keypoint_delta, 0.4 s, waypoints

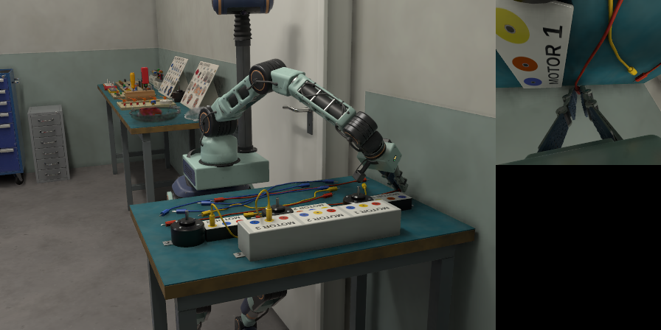R 427 471 1480, 52 70 48, -70 3 71, 11. Base. Camera 1333, -1 26 97, 100 2 0

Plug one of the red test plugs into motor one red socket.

R480399581464536471474541449 B500500500
